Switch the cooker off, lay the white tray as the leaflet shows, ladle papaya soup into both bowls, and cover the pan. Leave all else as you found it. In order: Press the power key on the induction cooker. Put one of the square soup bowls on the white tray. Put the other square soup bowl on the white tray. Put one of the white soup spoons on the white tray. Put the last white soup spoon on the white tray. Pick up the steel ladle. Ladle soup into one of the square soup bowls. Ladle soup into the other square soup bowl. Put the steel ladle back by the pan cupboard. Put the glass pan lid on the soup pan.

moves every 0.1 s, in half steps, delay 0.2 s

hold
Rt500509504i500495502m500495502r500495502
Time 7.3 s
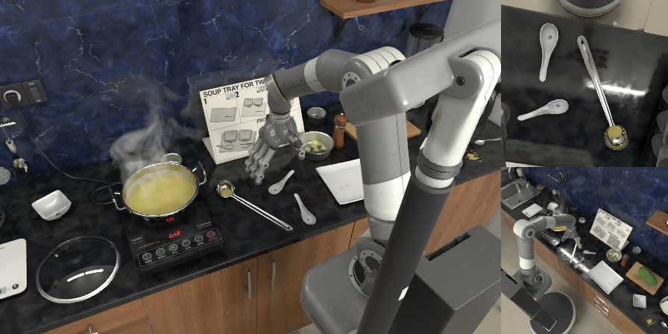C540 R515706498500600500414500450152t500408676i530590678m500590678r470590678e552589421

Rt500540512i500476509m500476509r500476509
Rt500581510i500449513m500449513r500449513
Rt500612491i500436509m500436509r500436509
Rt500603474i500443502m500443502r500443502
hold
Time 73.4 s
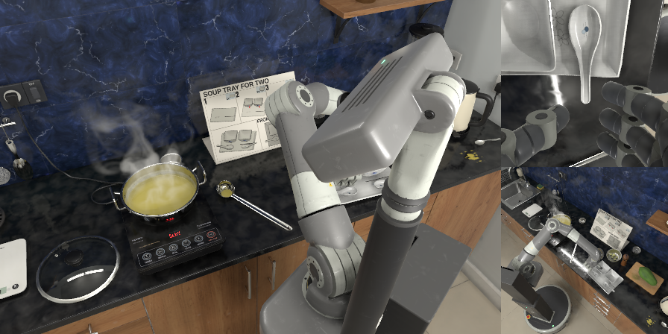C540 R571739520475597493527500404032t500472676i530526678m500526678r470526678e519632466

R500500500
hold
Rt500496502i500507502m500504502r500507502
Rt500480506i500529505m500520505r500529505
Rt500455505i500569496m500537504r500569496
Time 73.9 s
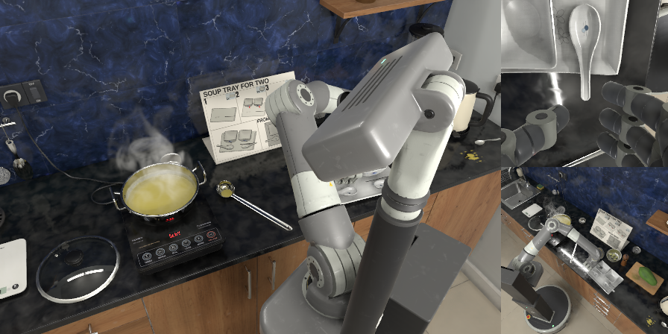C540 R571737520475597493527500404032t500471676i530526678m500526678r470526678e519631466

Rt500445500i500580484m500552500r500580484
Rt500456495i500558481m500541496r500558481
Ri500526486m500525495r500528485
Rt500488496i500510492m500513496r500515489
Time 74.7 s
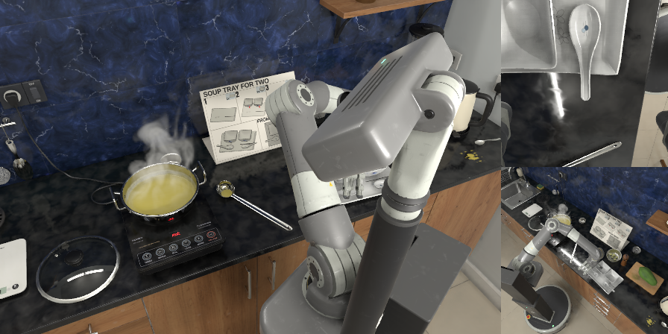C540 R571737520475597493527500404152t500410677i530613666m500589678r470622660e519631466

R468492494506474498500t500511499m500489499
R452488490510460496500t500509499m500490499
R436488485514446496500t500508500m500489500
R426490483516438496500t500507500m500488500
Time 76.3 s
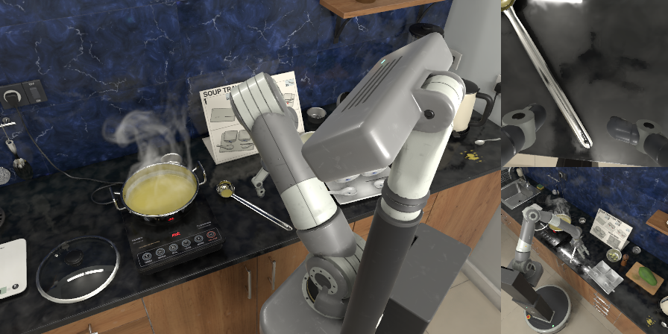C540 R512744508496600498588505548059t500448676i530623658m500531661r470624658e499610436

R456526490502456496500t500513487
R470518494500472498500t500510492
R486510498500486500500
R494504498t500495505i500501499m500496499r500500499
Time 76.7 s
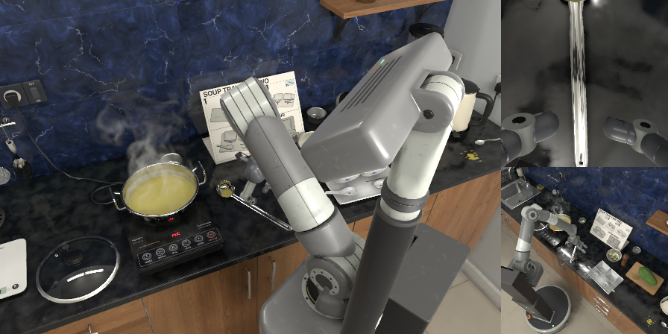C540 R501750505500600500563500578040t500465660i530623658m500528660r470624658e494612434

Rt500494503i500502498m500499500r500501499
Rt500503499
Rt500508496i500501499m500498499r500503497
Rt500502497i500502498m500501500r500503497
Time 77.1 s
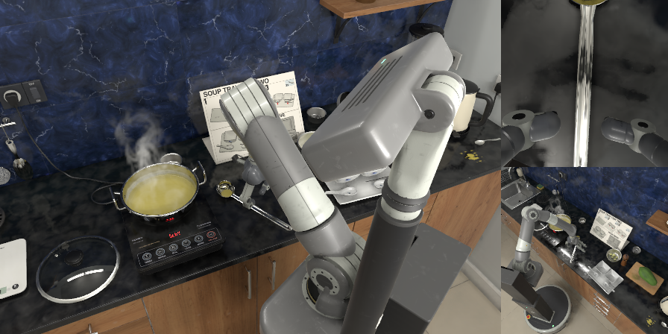C540 R500751505500600500560500580039t500464661i530623659m500526660r470621660e494613434

R500502500t500502499i500503497r500504497
R500514500
R500528500500498500500r500503497
R500542498
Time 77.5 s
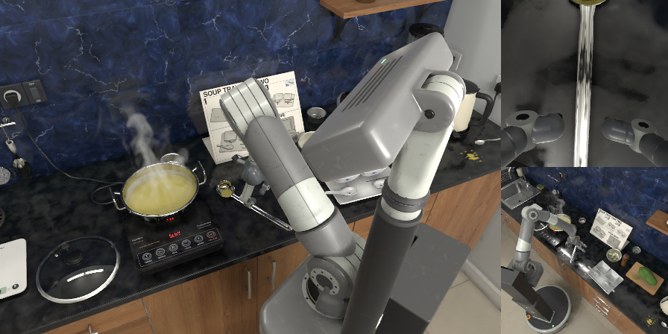C540 R500752505500600500560500580035t500469658i530622659m500527660r470623659e494613435

R500548498
R500542500
R500532500
R500522500
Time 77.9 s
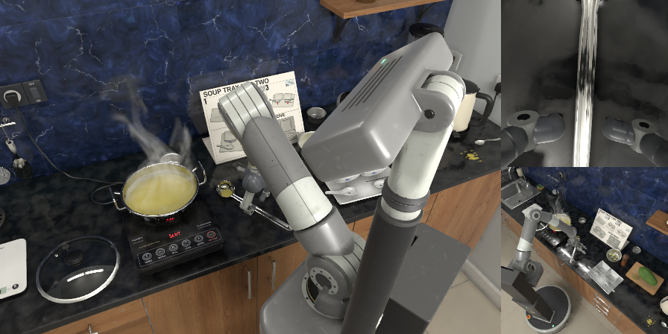C540 R500761504500600499560500580034t500470658i530622659m500527660r470625657e492617439

R500514498
R500508500
R502504500
R500502500
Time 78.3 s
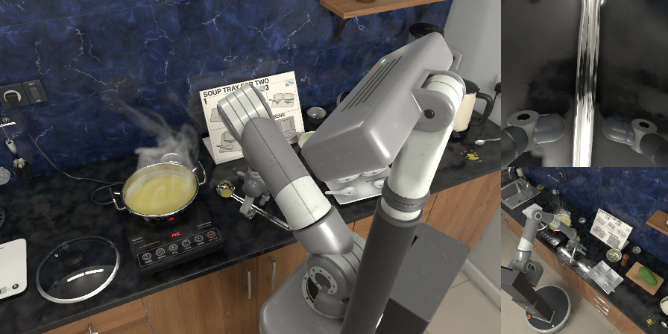C540 R500765504500600500560500580034t500470658i530622659m500527660r470625657e491620442

hold
hold
Rt500505500i500503497m500496500
hold
Rm500496500
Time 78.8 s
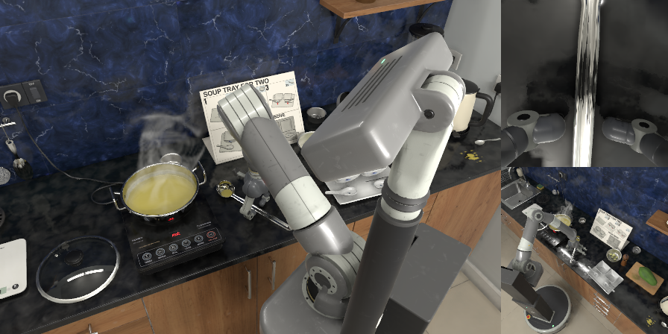C540 R500766504500600500560500580034t500470658i530622659m500527660r470625657e491621442

Rt500503500i500503497m500496500
Rt500503500m500496501
Rt500503500m500496501
Rt500504500m500495500
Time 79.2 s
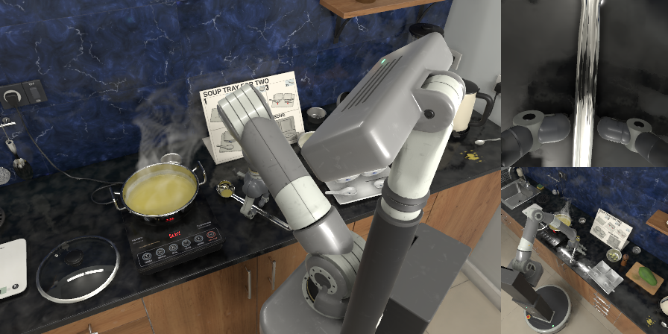C540 R500766504500600500560500580025t500474658i530621660m500523660r470625657e491621442

Rt500504500m500495500
Rt500504500m500495500
Rt500504500m500495500
Rt500504500m500500499
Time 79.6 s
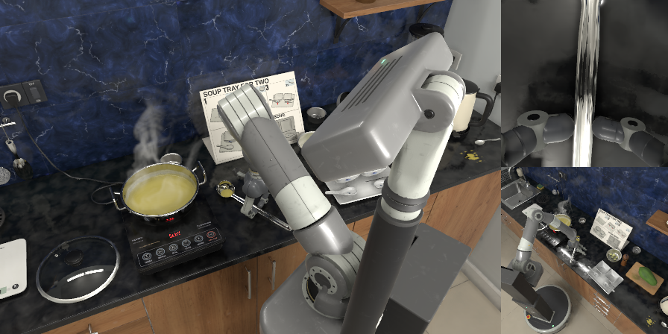C540 R500766504500600500560500580015t500479658i530621660m500517660r470625657e491620442

Rt500500498i500503497m500497498r500499501
Rt500502498i500499500m500495497r500493506
Rt500501498i500496503
Rt500502499i500495504m500495499r500492506
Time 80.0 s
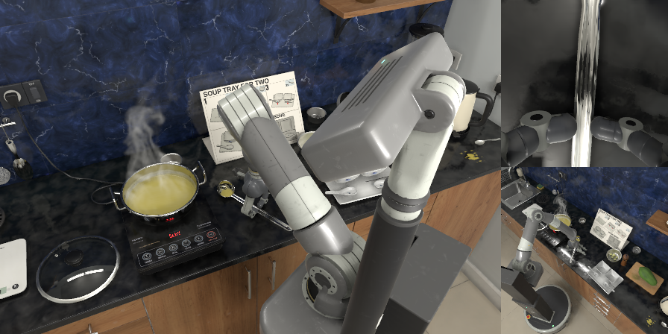C540 R499766504500600500560500580012t500481659i530621661m500516660r470625657e491620442

Ri500497502r500492506
Rt500503499i500499501r500492506
Rr500492505
Ri500500499r500492505
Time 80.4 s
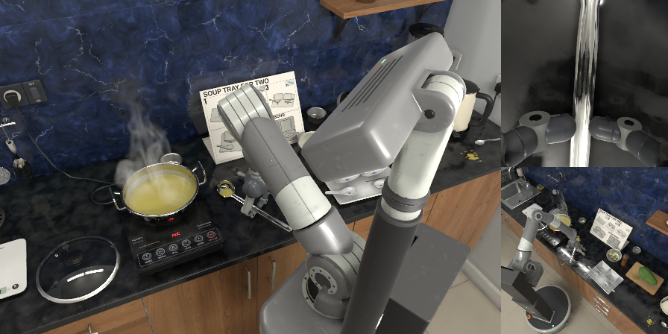C540 R500766504500600500560500580011t500480658i530611668m500514660r470614665e491620442

Ri500499500r500492505
Rt500503498i500501499r500495503
R500500498i500506495r500501500
R500496498i500509493r500505497
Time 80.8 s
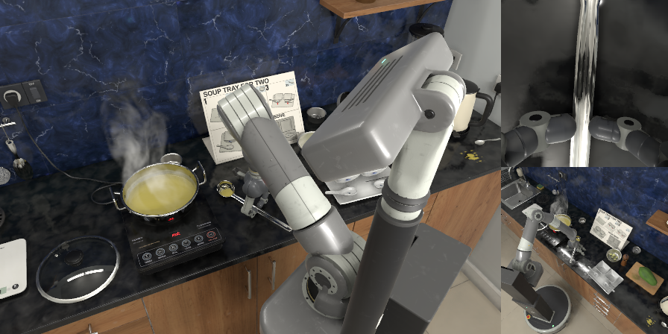C540 R500765505500600500560499580011t500480658i530609669m500514660r470608669e491620442

R500490500i500509493r500506496
R502480502i500509493r500506496
R500468500t500504499i500508494m500494498r500505496
R500460500
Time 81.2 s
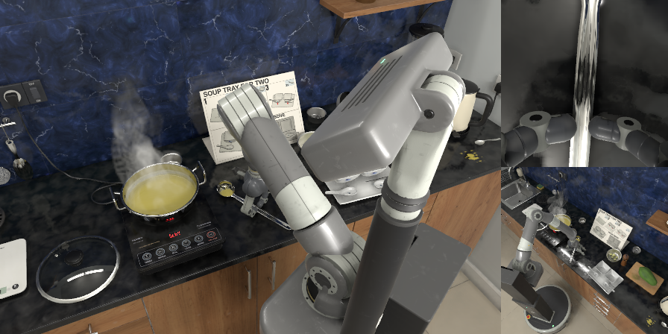C540 R500764504500600500560500580010t500480658i530612667m500514660r470612667e491620441

R500452500
R500452500
R500464500
R500478500
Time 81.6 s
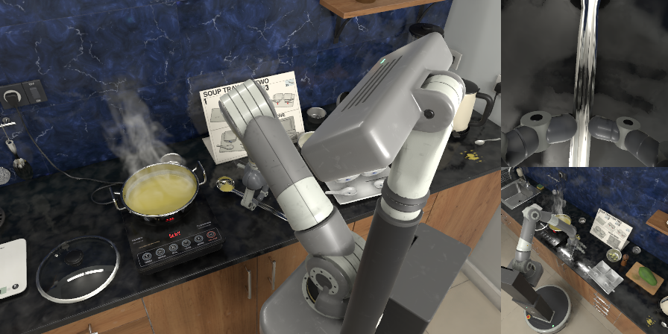C540 R500756504500600500560500580010t500481658i530619662m500514661r470616664e493615437

hold
hold
hold
hold
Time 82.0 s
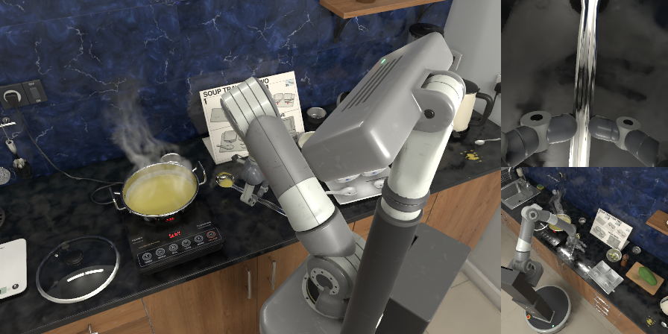C540 R500751504500600500560500580010t500481658i530620662m500514661r470617663e494612434

R500488498500502500500
R498474496498504498500
R494454494496506496500
R492434492494510494500
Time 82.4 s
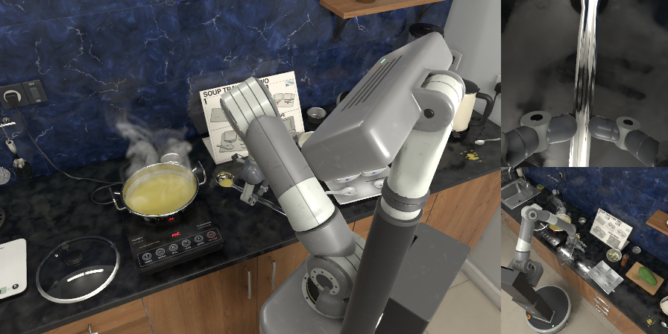C540 R500749504501600499560500580010t500481658i530620662m500514661r470617663e494612434

R488418488492512494500
R486408486490514492500
R486402488488514490500
R484402490488514490500t500503498i500501499m500494496
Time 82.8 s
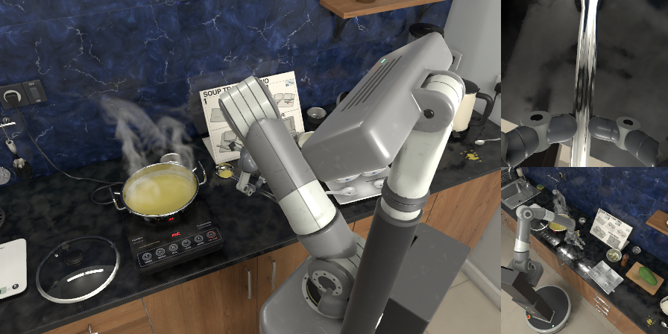C540 R498737502504600495566501576010t500481659i530620662m500514661r470617663e494607427

R480408488488514492500e498492478
R476414486488514492500
R466426480488512492500
R456438476490512492500
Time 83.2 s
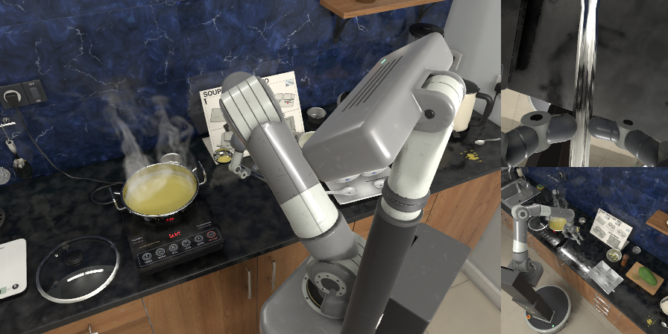C540 R494713499510599486574502567010t500480659i530619662m500513661r470617663e495604420

R444452468492510494500
R432466461492508496500
R422480455492508496500
R418490451492508496500
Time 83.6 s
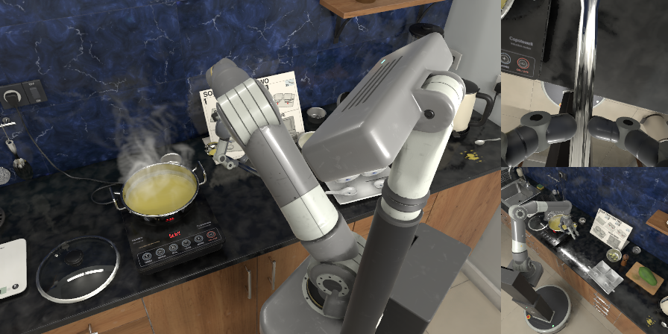C540 R484701492514597479580501560010t500480659i530618663m500513661r470617663e494603416

R416492449494508496500
R416492449494506496500
R414492451494506496500
R414494451494506496500
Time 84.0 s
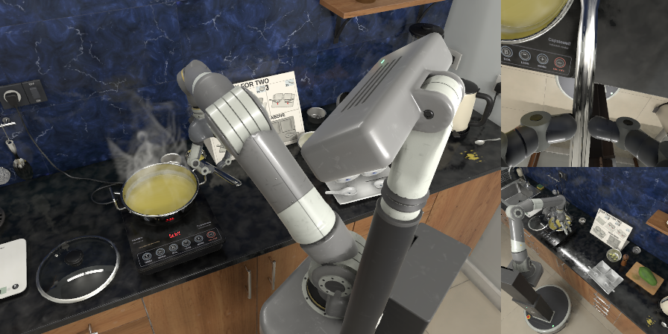C540 R466698481516595474583501555010t500480659i530618663m500513661r470617663e489604411

R416494451494506498500
R418492453494508498500
R424498459494508496500
R430504467492506494500
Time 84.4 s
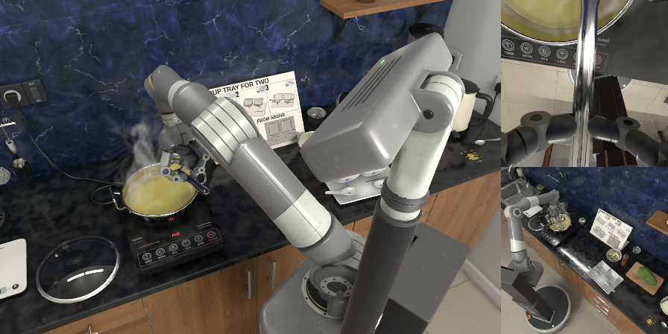C540 R447696470518593469586500551010t500480659i530618663m500513661r470617663e483608408

R440514478490504492500
R452522488488502492500
R464530500486502490500
R470538510484502488500
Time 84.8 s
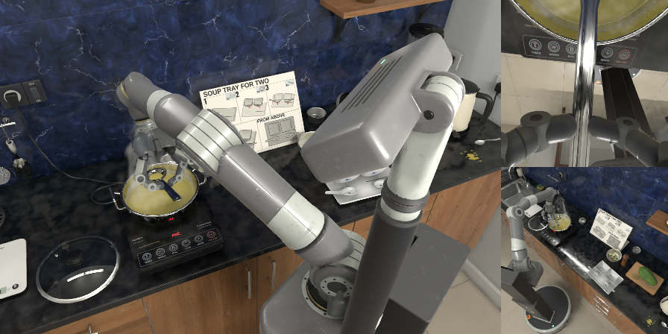C540 R433698464522590463588498548010t500480659i530618663m500513661r470617663e475616410

R476544516482500486500
R480546518482500486500
R482544518484500488500
R484540518486500488500
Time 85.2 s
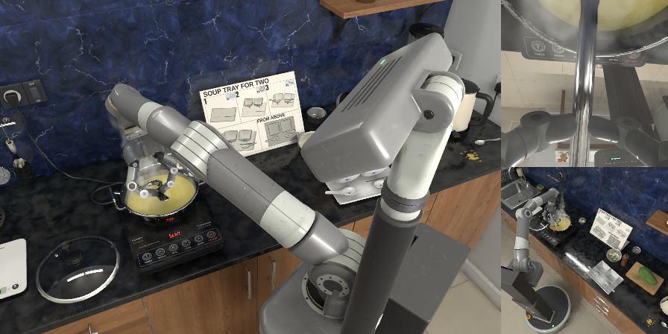C540 R426707465532582452588494548010t500480659i530618663m500513661r470617663e468631422

R488532514490500492500
R492520508
R496510502498502500500
R498510500498500498500e516516532
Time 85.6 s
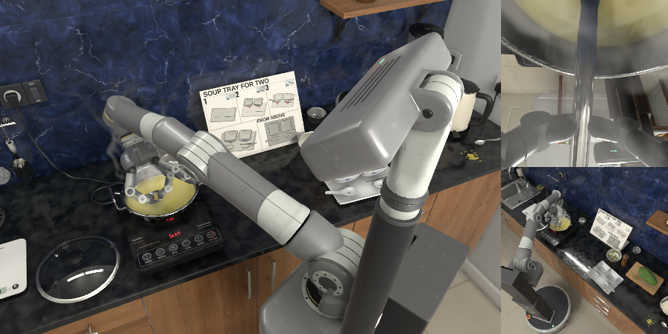C540 R423714468538575446587491549010t500480659i530618663m500513661r470617663e467648437

R498514502e524516544
R496510508498500500500e528518542
R496508508500502502500e518516534
R496514508502502502500
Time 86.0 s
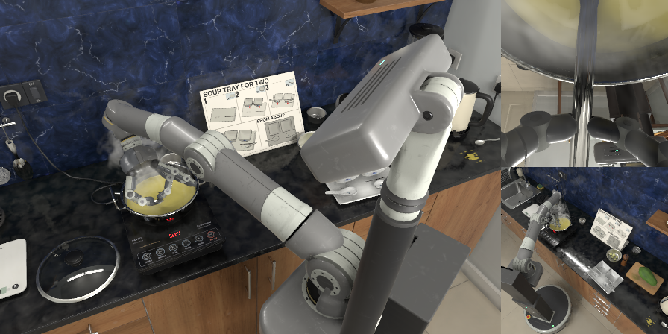C540 R423717469539573444587491549010t500480659i530618663m500513660r470617663e470652443

R496518506504500502500
R496514506506500504500
R496512506508500506500
R496510508510500508500
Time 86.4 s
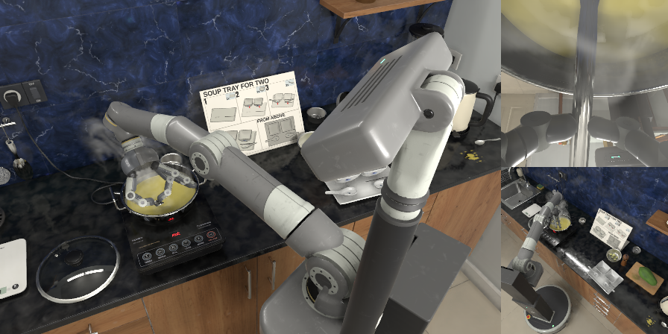C540 R422720470538574445587491548010t500480659i530618663m500513660r470617663e472655447

R496508508510500508500
R496508508510500508500
R496504508510500508500
R498498506508500508500
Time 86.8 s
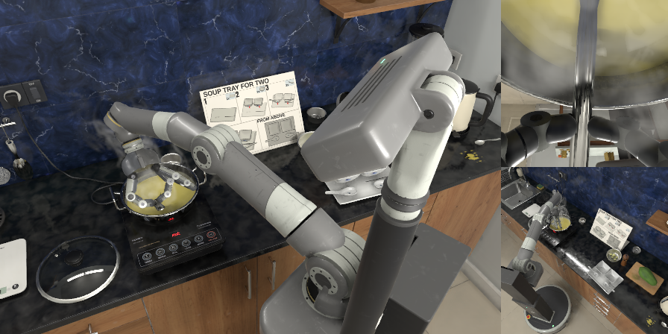C540 R421723472534580450587492548010t500480659i530618663m500513660r470617663e474650447

R500490504506502508500
R504480502506502508500
R506474500506500508500
R508470498504500508500
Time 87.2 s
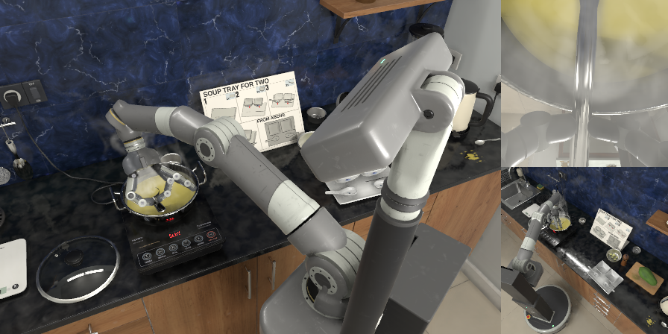C540 R421723473529584454588495547010t500480659i530618663m500513660r470617663e476644446

R508470496504500508500
R510470494506502510500
R512470490506502510500
R514472488508500510500
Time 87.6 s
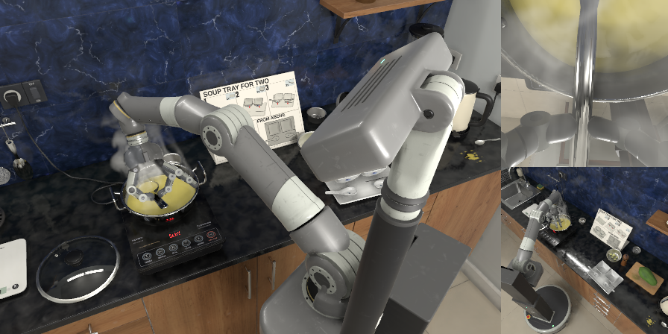C540 R422718473525586456588498547010t500480659i530618663m500513660r470617663e481634445

R516476488510500510500
R518476486510500512500
R518476484512500512500
R518478486512500512500
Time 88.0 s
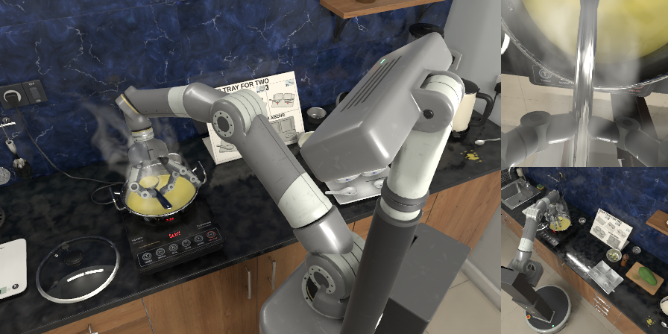C540 R425712470517591462589503546010t500480659i530618663m500513660r470617663e488622440

R514480486510500510500
R512482488508502510500
R510486492508502508500
R508490494506500504500
